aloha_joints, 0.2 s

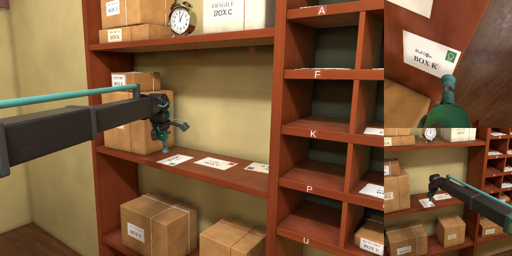R joints -62 91 214 247 0 -75 74, 520 875 1012, 13 24 -96, -19 -95 -26, 40. Torso joints 678. Camera 512 -252 1314, 9 98 -19, 100 -10 -1
[-1.077, 1.592, 0.214, 0.247, 0.005, -1.315, 1.284, 1.00, 0.678]

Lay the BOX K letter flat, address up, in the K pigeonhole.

[-1.076, 1.587, 0.219, 0.252, 0.008, -1.349, 1.284, 1.00, 0.678]
